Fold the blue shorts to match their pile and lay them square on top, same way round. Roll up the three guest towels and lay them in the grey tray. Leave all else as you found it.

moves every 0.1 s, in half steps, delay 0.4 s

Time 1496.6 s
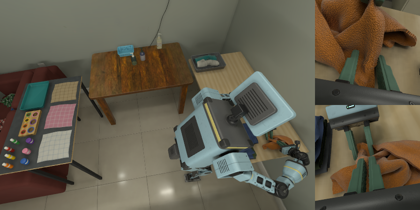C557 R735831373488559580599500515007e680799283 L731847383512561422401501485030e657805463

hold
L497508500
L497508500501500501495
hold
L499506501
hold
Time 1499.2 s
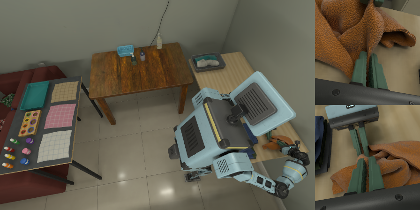C557 R735831373488559580599500515007e680799282 L731846383512561422401501485006e657804463

R500486494 L501470510
R502486496 L502470511
R502486496501500499500 L502470511499500501500
R500484497 L501470513
R500482497503500500500 L502466514497500500500
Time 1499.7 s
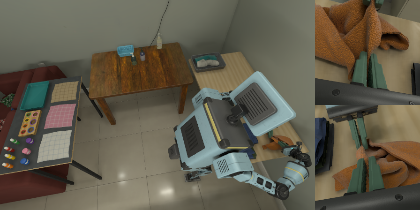C557 R735828371488558581599500515007e680798280 L731839385512561422401500485005e657801466

R501480499 L503464516496500501500
R503478503503500500500 L503466519494500500500
R502478506504500502500 L503468519494500500500
R501486501 L502478514
R502496496500500500490 L502492509
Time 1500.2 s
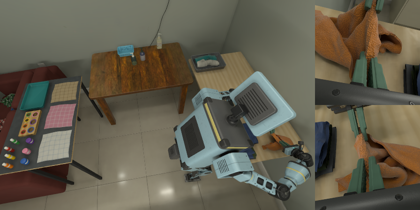C557 R735824371488557582599500515004e680797280 L731830387512560421401500485005e658798469

hold
hold
hold
hold
R503490497500502500500 L502482514499500499500
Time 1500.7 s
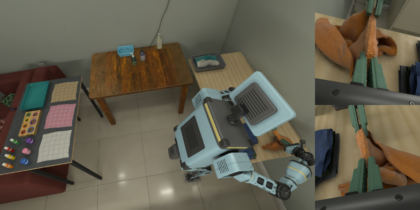C557 R735819372487554583599500515004e681796280 L732824390512557419401499485005e657796471

R504480502 L503464524495500497500
R504476507501502499500 L504458529493500498500
R504476510503502500500 L504462529494498500500
R504476510 L504464529494498500500
R502476511503500500500 L501464528494500500500
R499476511504500502500 L500466530493500498500
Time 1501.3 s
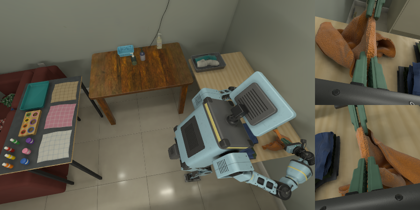C557 R736816374488553584599500515004e681795281 L732819392512555417401500485005e657795473

R499474511504502502500 L500468530493500498500
R501474513506502500500 L498470531493500498500
R499476514506500500500 L497470532494500500500
R499480514504500502500 L498472534494500500500
R500480516503500500500 L498472534493498498500
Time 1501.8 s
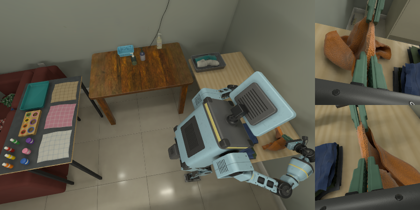C557 R735809378487549586599500514004e682794283 L732810398513550414401500485005e656793476

R500480516504500499500 L498474534493498498500
R499478517506502500500 L498476534494500500500
R499480517504502502500 L497478532494500500500
R500482516504500502500 L497480532496500498500
R500482516 L497482532496500498500
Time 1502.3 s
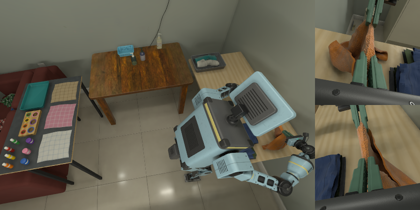C557 R734802385487544589599499515004e684793287 L731802405514544411401500485005e653792481

R500482516503502500500 L498482531494500500500
R501484513503502500500 L497484530
R501488510503500500500 L498486528497498500500
R501492504 L500492521
hold
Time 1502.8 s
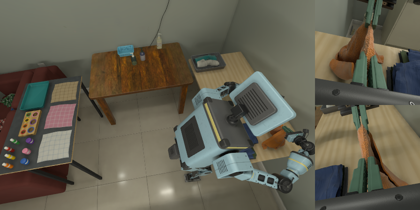C557 R734797391487540591599500515004e685792290 L730797411513540409401500486005e651791484

R503502492500502500500
L499500508500500500500
R503502492
hold
hold
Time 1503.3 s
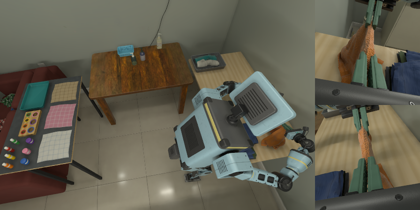C557 R733795394487537592599500514004e686792292 L730795415514538408401500485005e650791485

L501500507
R503494492 L501492507
R503476492499500499500e497474497 L501474507e496482498
R503456492e493458501 L499456508500500497500e495466491
R502442490499500499500e491448505 L499442508e494454490
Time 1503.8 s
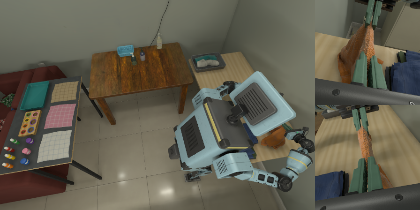C557 R733795394487537592599500514004e686792292 L730795415514538408401500485005e650791485

R501448492499502499500e490450504 L499446508501498499500e494452490
R503452492499502499500e488448505 L501450507e494450490
R503456492e488448508 L502452509e492450488
R503462492499500499500e487450509 L499460508500500500500e491452487
R503466492e482450510 L499464508e491452484
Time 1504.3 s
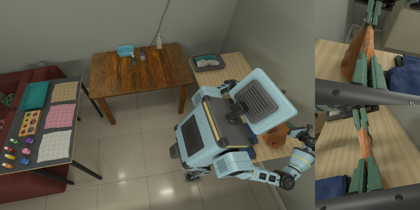C557 R733783394487537592599498515004e685784293 L729784414514537408401502486005e650784484

R503468492e481448514 L499468508e490450480
R503474492499502501500e478448517 L502472509e489448475
R503492492498502504500e475452522 L502490509500498503500e489452470
R506512492497500505500e482474522 L502510509501498504500e493474474
R506522492 L502520509501500504500e498496489
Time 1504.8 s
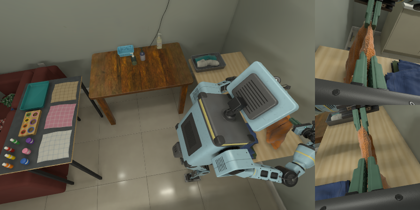C557 R733771394487537592599497515004e681770296 L729770414514537408401502486005e648770479

R506522492497502503500
hold
hold
hold
L501500510500498500500
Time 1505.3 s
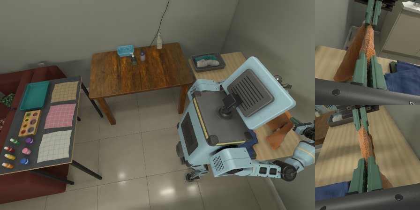C557 R733771394486537592599500515004e676761302 L730771414513538408401499486005e647761472

hold
hold
L499498508
hold
hold
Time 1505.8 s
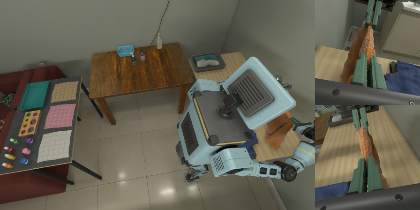C557 R733770394487537592599500514004e677761302 L730770414514538408401500485005e647761473

hold
hold
hold
hold
hold
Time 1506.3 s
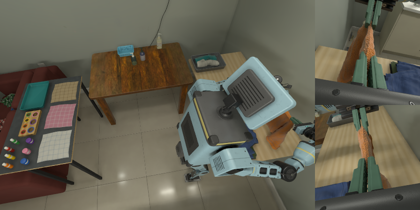C557 R733770394487537592599500514004e677761302 L730770414514538408401500485005e647761473

hold
hold
hold
hold
R503502492
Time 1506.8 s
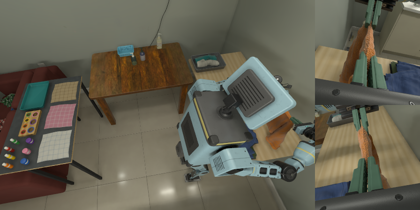C557 R733770394487537592599500514004e677761302 L730770414514538408401500485005e647761473

hold
hold
hold
hold
hold
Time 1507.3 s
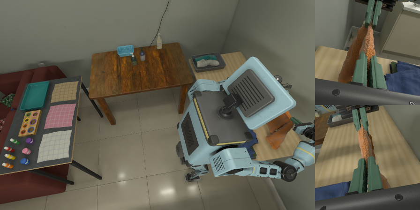C557 R733770394487537592599500514004e677761302 L730770414514538408401500485005e647761473

hold
hold
hold
hold
hold
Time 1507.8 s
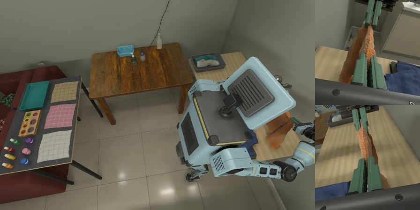C557 R733770394487537592599500514004e677761302 L730770414514538408401500485005e647761473

hold
R502498496 L499496511
R501496501 L499494514
R500494506 L499492517
R500492506 L499492517
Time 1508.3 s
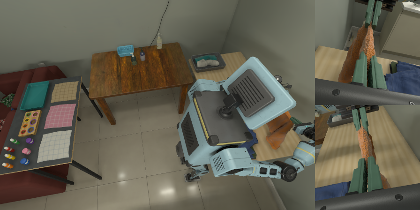C557 R733770394487537592599500514004e677761302 L730770414514538408401500485005e647761473

R500492506500500500500 L499492514500498500500
R500494506 L499492511
L501496510
hold
hold
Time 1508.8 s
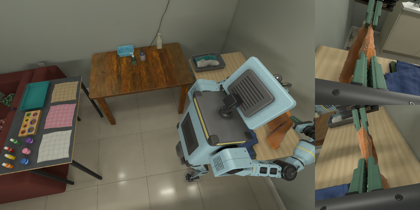C557 R733768396487538592599500514004e677760303 L729768417514538408401500485005e646761474

hold
hold
hold
hold
hold
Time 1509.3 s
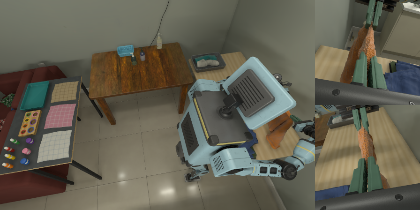C557 R732767397487537592599500514004e677760304 L729767417514538408401500485005e646760474

B500503500
B500508500
B499512500
B499517500
B499521500
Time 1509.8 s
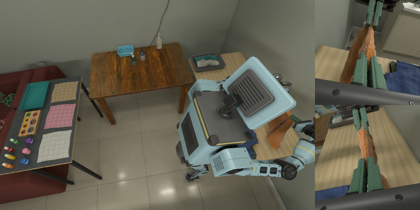C557 R732767398487537592599500514004e677760304 L729767417514538409401500485005e646760475

B499525499
B499528499
B499531500
L500500506 B499533500
B499535500
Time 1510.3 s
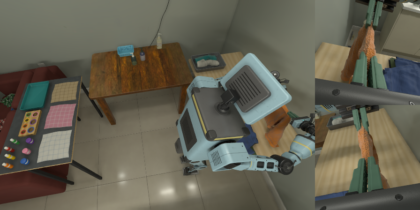C557 R731767406487537592599500514004e676760311 L728767426514538409401500485005e645760482

B498536499
B498537499
B499536500
B499535500
B499534499
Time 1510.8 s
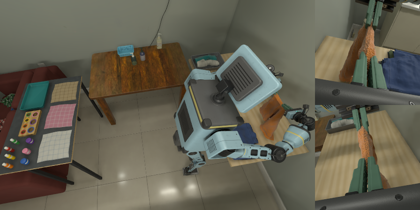C557 R727767424487537592599500514004e672760328 L724767443514538408401500485005e641760499

B499533499
B499530500
B498527500
B499523500
B499519500
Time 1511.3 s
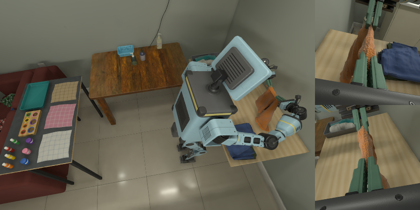C557 R724767443487537592599500514004e668760347 L721767463514538408401500485005e638760518

B499515500
B500511500
B500506500
B500503500
B499504500
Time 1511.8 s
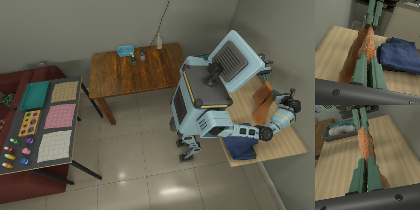C557 R721767456487537592599500514004e666760361 L718767476514538408401500485005e635760532

B498508500
B497513500
B497519500
B496523500
B495527499
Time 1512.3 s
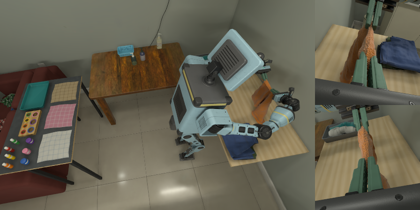C557 R721767458487537592599500514004e665760365 L718767478514538408401500485005e635760536

B494530499
R500500497 B494533500
B493534501
B493535500
B493536500
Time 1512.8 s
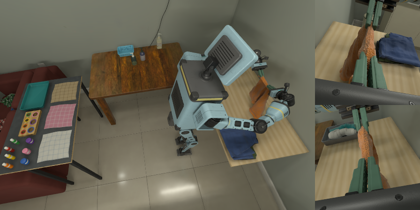C557 R717767470487537592599500514004e661760375 L714767490514538408401500485005e631760546

B493536500
B493535500
B494534500
B494531500
B495528500
